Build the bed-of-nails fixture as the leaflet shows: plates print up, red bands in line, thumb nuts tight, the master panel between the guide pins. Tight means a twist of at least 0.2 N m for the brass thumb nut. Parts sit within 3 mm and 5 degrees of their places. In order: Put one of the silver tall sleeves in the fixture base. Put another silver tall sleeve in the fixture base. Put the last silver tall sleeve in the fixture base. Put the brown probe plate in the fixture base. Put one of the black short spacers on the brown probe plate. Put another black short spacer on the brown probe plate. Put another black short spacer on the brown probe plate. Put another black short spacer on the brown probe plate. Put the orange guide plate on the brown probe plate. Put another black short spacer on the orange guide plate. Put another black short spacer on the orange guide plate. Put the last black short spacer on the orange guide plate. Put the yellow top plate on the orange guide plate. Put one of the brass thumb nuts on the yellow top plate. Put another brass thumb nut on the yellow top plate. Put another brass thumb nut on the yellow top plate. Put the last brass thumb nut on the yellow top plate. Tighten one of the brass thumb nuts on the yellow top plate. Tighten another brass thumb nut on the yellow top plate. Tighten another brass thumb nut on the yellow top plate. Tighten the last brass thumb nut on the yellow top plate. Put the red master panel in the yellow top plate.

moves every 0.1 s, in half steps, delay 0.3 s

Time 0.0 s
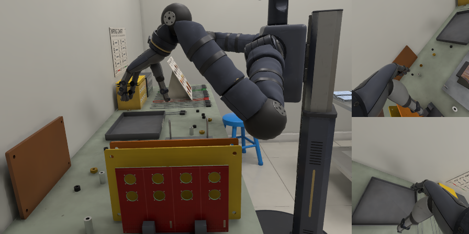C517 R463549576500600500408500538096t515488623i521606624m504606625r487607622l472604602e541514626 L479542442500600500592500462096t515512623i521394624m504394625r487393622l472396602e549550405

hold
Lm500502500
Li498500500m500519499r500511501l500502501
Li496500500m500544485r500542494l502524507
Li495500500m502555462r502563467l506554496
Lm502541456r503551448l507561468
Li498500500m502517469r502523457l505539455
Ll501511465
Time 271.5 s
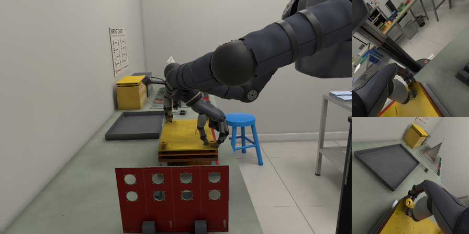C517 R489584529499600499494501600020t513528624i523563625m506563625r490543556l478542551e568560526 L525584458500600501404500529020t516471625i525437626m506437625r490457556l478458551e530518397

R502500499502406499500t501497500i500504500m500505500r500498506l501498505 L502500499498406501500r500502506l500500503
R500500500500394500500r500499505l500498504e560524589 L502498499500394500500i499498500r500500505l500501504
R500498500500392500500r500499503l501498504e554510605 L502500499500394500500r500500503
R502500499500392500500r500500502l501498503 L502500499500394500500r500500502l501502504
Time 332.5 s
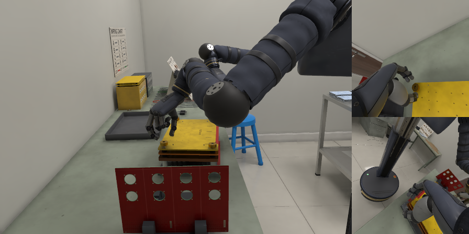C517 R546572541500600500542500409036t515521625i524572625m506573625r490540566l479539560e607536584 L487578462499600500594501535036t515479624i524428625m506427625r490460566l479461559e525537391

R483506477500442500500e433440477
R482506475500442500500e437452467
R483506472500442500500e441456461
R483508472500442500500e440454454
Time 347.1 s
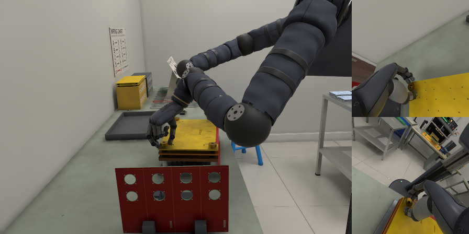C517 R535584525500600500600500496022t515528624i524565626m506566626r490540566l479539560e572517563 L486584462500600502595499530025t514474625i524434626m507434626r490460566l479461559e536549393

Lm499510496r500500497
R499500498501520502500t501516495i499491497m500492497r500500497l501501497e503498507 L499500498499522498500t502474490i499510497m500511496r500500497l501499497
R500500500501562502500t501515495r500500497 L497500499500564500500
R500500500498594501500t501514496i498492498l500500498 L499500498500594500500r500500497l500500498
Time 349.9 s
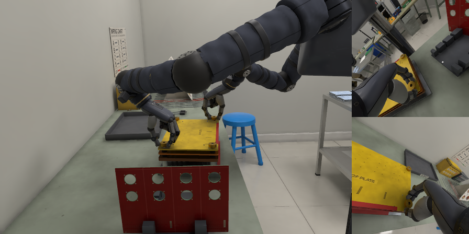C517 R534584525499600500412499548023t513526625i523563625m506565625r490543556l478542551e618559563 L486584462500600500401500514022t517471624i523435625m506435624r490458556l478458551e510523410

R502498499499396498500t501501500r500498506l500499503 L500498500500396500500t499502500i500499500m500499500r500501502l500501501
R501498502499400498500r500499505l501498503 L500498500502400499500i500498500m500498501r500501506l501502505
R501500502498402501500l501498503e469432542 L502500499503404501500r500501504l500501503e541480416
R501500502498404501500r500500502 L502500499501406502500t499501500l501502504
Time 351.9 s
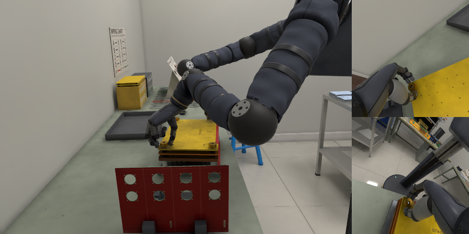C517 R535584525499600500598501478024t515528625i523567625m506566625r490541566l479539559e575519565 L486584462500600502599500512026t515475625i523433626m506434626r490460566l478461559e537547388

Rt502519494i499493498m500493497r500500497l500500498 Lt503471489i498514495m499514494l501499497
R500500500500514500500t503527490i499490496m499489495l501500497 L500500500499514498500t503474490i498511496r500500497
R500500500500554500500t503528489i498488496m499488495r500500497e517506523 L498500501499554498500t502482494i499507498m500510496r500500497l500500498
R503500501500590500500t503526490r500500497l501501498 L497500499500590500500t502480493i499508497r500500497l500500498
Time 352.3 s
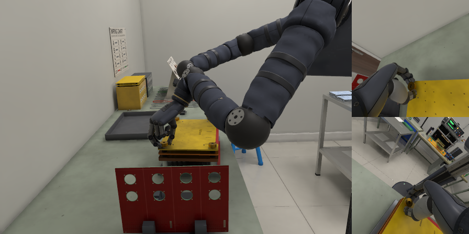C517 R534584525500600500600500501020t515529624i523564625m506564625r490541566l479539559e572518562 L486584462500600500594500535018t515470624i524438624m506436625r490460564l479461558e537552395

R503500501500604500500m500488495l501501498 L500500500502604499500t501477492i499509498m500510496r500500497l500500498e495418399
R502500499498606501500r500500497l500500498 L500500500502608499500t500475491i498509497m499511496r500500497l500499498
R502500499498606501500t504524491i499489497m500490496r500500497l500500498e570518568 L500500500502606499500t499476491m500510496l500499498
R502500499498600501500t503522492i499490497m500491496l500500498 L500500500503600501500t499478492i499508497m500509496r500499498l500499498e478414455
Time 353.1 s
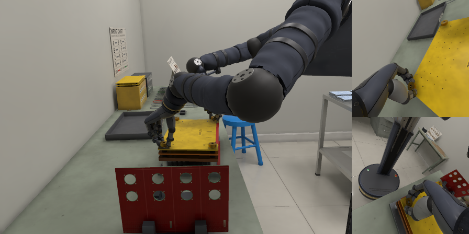C517 R534585525500600501541501409016t514531624i523563625m506562624r490540559l479540553e590523580 L487585462501600499569499428016t516470624i523440624m506438624r490459558l479459553e533526371

R501498497498570501500t503518494 L497500499503572501500r500498499
R501500497498572501500t503520494i499492498r500501499 L496500500502572499500
R500500496498578501500e551516517 L496500502502580499500t497482494
R502500495498586501500e557552496 L496500502502586499500
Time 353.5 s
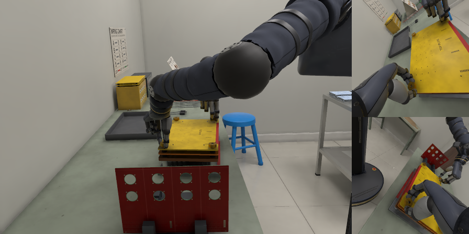C517 R534585526500600501487501401017t514531624i524563625m506562625r490541557l478541551e602525588 L487584462500600499522499402017t516470624i523439624m506438625r490458557l478458551e527517371

R499500494498592501500e565592469 L496500502502592499500
R500500496501598502500t504518494i498493498r499501500e553602448 L496500502502598499500
R498500496501602502500t504517494i499494498m500494497 L496500502500604500500
R497500497501606502500t504516495i499494498m500494498 L496500502500606500500
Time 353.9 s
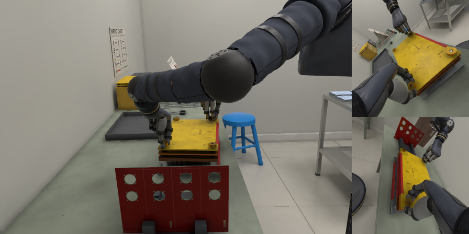C517 R535585526500600500434500425017t514531624i524563625m506562625r490542556l478542551e613530591 L487584462500600500464500407016t516470624i523439625m506438625r490457556l478458551e522522380

R497500497501608502500t502509498i500497499m500497499 L497500503500608500500t498491498i500504499m500505498
R497498497501608502500t499500500i500500501m500500501r501500500 L497500503500608500500t501500500i500501500m500501500e469488584
R497498497501584502500t499499500i500502500m500502500 L497500503499584498500t501502500i500498500m500499500
R497500499501542502500t500498500i500503500m500503500 L497500503499540498500t500503500i499497500m500497500
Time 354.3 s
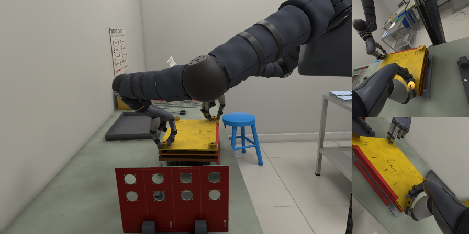C517 R535585525500600500400500491017t514530624i524563625m507562624r490543556l478542551e621548579 L487585461500600500409500458017t516469624i523439625m506437625r490457556l478458551e514525398

R497502499502486499500t501498500i500505500m500504500 L498500501500486500500t499504500i499497500m500496500
R499502498502434499500t502496500m500504500r499499502l500499501 L501500502500434500500t499504500i500496500m500495500r500501502l500501501
R502500499500404500500t502496500i500503500m500503500l500499503 L503500501500404500500t499503500i500496500r500500504l500501504
R503498501500394500500i500502500r500498506l500499503 L502500499500396500500t499502500i501496500r500501504l500501503e529502417
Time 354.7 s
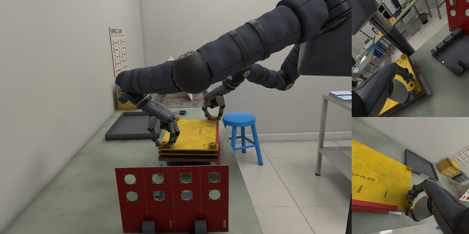C517 R535585525499600499412499548022t513527625i524565625m507565625r491543556l478542551e617558564 L486585462501600500401501514021t517472624i523436625m506435625r490457556l478458551e510523410

R501498502500394500500t501499500m500501500r500499504l501499506 L500500500500396500500i500498500r500503504l501501505
R500500500498398501500l501499505 L500500500500398500500r500503504l500500503
R500500500498402501500t500501500r500500502e468430545 L499500498502402499500r500501505l500500503
R500498500498404501500r500500502e450424535 L499498498502406499500t499500500
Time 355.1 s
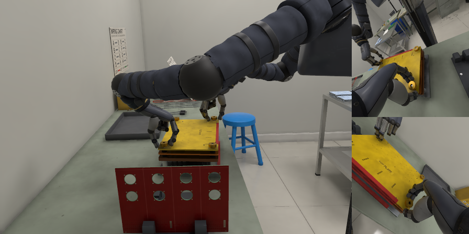C517 R535585525500600501401500487031t515523625i524569625m507569625r490541559l478541554e621548578 L486585462500600500411500454030t516476624i523431625m506430625r490457559l478460554e514524397

R501498502497408499500r500500502l500500501e441432520 L500498500501408502500r500500502
R499498503497416499500r500500502 L503500501501414502500r500500501l501500501
R498498501500422500500r500500502l500499501 L504500500500422500500
R499498498500424500500 L503500501500428500500
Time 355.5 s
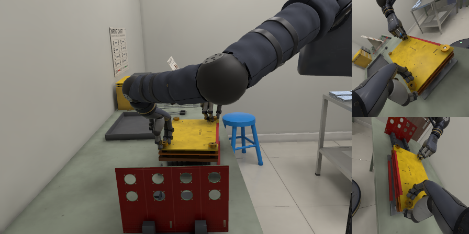C517 R535585525499600501436500423031t515524625i524569625m507569625r490541563l479540558e614533589 L486585462501600499467500406031t516476624i523430625m506430625r490460565l478460558e522522380

R500500500499426498500 L503500501502428499500l500501501e524512480
R500500500500426500500 L503500501502428499500e533542490
R500500500500424500500 L501500502500424500500e537566503
R500500500502414499500 L498500501498412501500e533578520
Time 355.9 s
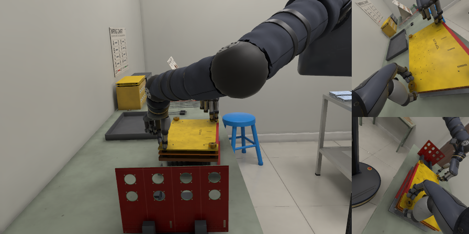C517 R535585525499600500492500400030t515524625i524570625m507569625r490541565l478539560e602528586 L486585462501600499527499404031t515476624i523430625m506430625r490460566l479460559e527517371

R500500500502402499500 L497500499498400501500
R497500499502396499500e428472438 L497500499498394501500
R498500501502396499500t500506500i500495500m500496500 L498500501498394501500t500496500i500504500m500505500
R500500500502394499500e442462445 L501500502498394501500
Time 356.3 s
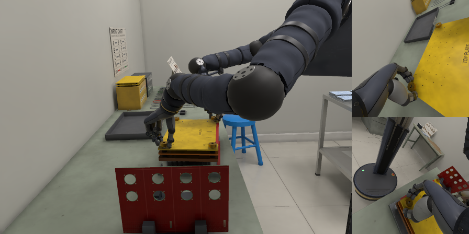C517 R535585525499600500550500414030t515524625i524570625m507569625r490541565l478539560e589526578 L487585462501600500576499435031t515476624i523430625m506430625r490460566l478461559e535530371

R500500500502404499500i500495500m500495500e456462456 L503500501496402500500t500496500i500504500m500505500
R499498503503444501500t500500499i500496500m500495500 L503498501496442500500t500501500i500504500m500504500
R500500500500482500500t500509498i499496499m499497499l500500499 L501500502497480499500i500504500m500503500
Rt502520494i498491497m499493497r500500497l501500498 Lt501494499i500502500m500503499
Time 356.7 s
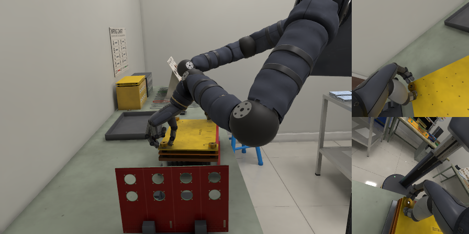C517 R535585525500600499597500476024t515528625i524566625m507566625r490541565l478539560e575519565 L486585462500600502600499509025t515474624i523433625m506434625r490460566l478461559e538548387

Rt503529489i498486495m499488494l501501497 Lt502482495i499506498m500507497r500500497l501500498
Rt502523492i498488496m500491496r500500497 L503500501
Rt502515495i499491497m500494497r500500497l501501497 Lt501487497i500504499r500500497l501500497
R503500501500528500500t502514495 L500500500500530500500t502484496i500505498m499508497r500500497
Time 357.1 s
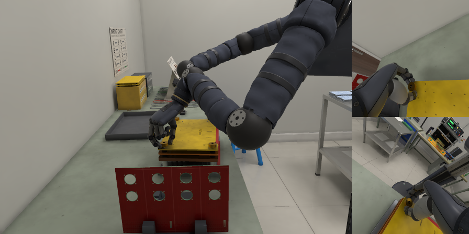C517 R534585525500600500600500501018t515531624i523564625m506563625r490541565l479539559e572517562 L486584462500600501593500535022t515474624i523437625m506437625r490460566l478461559e537552396

R503500501501570502500t502513496i499492498m500495498r500500497l500500498e524510533 L498500501500572500500t502481494i499507497m499509496r500500497l501500498
R502500499500598500500i499493498m500496499r500500497l500500498 L500500500500598500500t502480493i499508497r500500497l500500498
R500500500498606501500t502517494i498492497m500495498l500500498 L500500500502606499500t501478492m500509496r500500497l500500498
R500500500498606501500t503519493i498491497m500494497r500501497l500501498e562518566 L500500500502606499500t501475491i498510497m500510495l500500498
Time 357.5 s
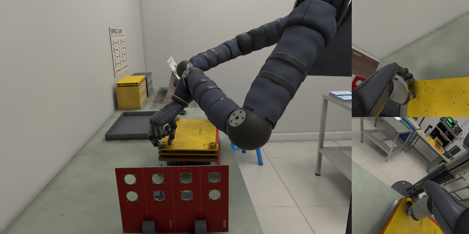C517 R534585525500600500600500492017t515531624i524564625m506563624r490541561l479540555e573517563 L486585462501600500596499527018t515471624i524438625m506438625r490460562l479461556e538551393

R502500499498604501500t503521493i498490497m500493497l500501498 L501500502502604499500t501474490m500511495r500499498l500499498
R502500499498594501500t504523492i498489497m500492497 L501500502503596501500t500475491r500499498l500499498e470410463
R502500499497580499500t504524491i498488496r499501499l500501499 L500498500504582500500t500476492m500510496e463416481
R501500497498572501500 L500500500504570498500e468440497
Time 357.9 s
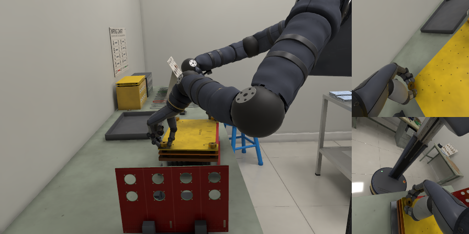C517 R534585525499600501566501425017t514531624i524564625m506562624r490541558l479540553e583521575 L487585462501600499588499452016t516470624i524438624m506439624r490460559l479461554e536535375

R501500497498570501500t504522492i499489496r499502499 L497500499502568499500t500478492i499509497m500509496r499499499l500499499
R501500497498570501500t504521492i499490497m499493497 L497500499500570500500t499480493i499508498m500508497
R501500497498570501500e546494530 L498500501500570500500t499482494i499507498r499499499l500499499
R501500497500574500500t504520493i498491497m500494498e547504523 L498500501502574499500t498483494m500507497r500498499
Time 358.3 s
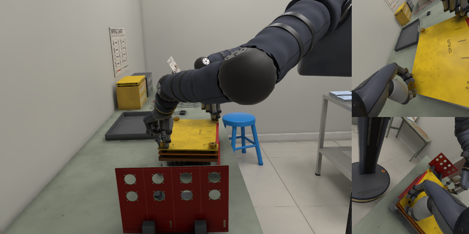C517 R534585525500600501508501400016t514532624i523563625m506562624r490542556l478542551e597523585 L487585462501600499541499409017t516470624i523438624m506439624r491459557l479460552e529519370

R500500496500580500500e557540505 L498500501502582499500
R500500496499586503500e565576484 L498500501502588499500t498484495
R499500494499594503500e564606456 L499500503500596500500
R498500496501600502500t505519494e548608437 L499500503500600500500t497483494i499508497
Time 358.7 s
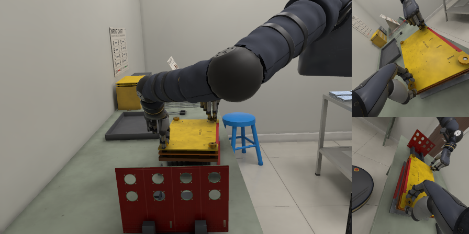C517 R535585526500600500455500411016t514532624i524563625m506562624r489543556l478542551e608524591 L487585462500600499489499401017t516470624i523437625m506439625r490458556l478458551e525520375

R497500497501604502500i499492498 L498500501500604500500
R497500497501608502500t505515495i499493498m499495498 L498500501500608500500t498486496i499506498m500506498
R497500497501608502500t502506498i499498499m500498499 L499498503497608499500t499495499i499502500m500503499e466492590
R497498497500602500500t499500500i500501500m500501500 L499498503497602499500t501501500i500499500m500500499
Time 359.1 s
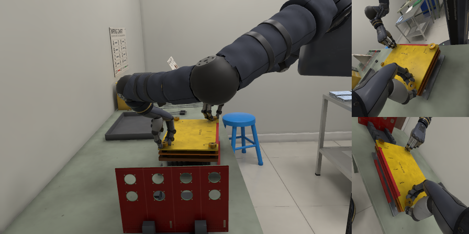C517 R535585525500600500408500460016t513531624i524563625m507563624r489543556l478542551e620543584 L487585462500600500427500432017t516470624i523437625m506439625r490457556l478458551e517525390

R497498499502568499500t499499500i500502500m501503500 L499498503497566499500t500502500i500498500m500499500e482484548
R497500499503522501500t500498500i500504500m500504500 L500498500497520499500t500504500i500498500m500497500
R499500498503464501500t501497500i500505500m500504500 L499500498498466501500t500505500i499497500m500496500e502492479
R500500500502418499500i500502500 L502502499498420501500m500496500
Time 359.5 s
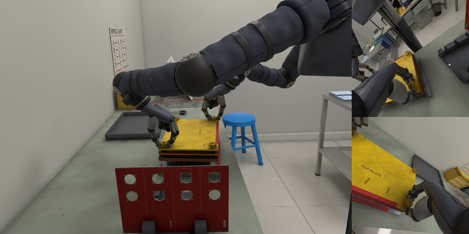C517 R535585525500600499407500538019t513530624i524563625m506563624r489543556l478542551e619558566 L486585462500600501400500504019t516470624i524436625m506438625r490457556l478458551e510524408

R501500502502396499500t501498500 L502500499497398499500t500502500m500498500
R500500500500392500500t501498500i500501500m500501500r500499502l500499501 L502500499499394498500i500499500m500498500r500502502l500501502
R500498500500396500500t502498500m500501500 L501500497500396500500t499500500m500498500r500501504l500501503
R501498502500400500500r501497503l501497503 L501500497500400500500r500503505l501503504
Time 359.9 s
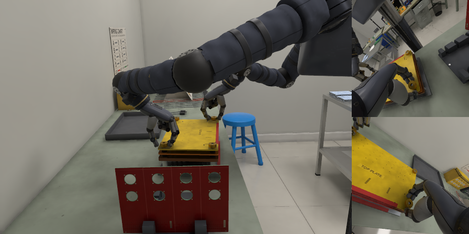C517 R534585525500600500402500519027t512526624i524568625m506567624r489543556l478542551e620555571 L486585462500600500401500484027t516475624i523432625m506434625r490457556l478458551e511522405

R501498502498404501500r501497504l501499505e461430541 L502498499500402500500t499500500i501499500r500501506l501501505
R500498500498406501500i500501501m500501501r500499506l500500504e445422533 L502498499500404500500m501499500
R499498503498410501500r500500505l500500503e438440512 L502500499500412500500r500500504l500500503
R497498503497420499500 L500502500501420502500
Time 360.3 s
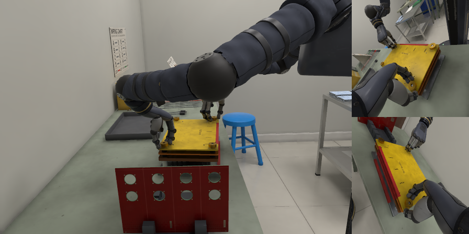C517 R535585525500600501417501444030t514524624i524569625m506569625r490542558l478540552e619541585 L486585462500600499441500419030t516476624i523431625m506431625r490459559l478460554e518522386

R498500501499426498500r500500502l501500502 L502500499501426502500r500500502l500500502
R499500498500428500500r500500502 L503498501502430499500e522496475
R500498500500428500500l500500502 L503500503502430499500e526522484
R500500500500428500500 L503500503500430500500e530546493
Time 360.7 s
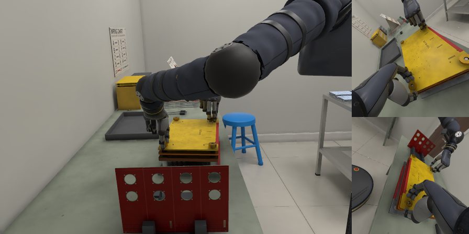C517 R534585525499600500469500405031t514524624i524570626m507570625r490540564l478539557e607529588 L486585462500600499504499400031t515476624i524430625m507430625r490460565l478461558e525517373

R500500500502422499500 L501500502498422501500e536572508
R500500500502410499500 L497500499498408501500e537588525
R500500500502398499500 L497500499498396501500
R500500500502394499500 L497500499498392501500
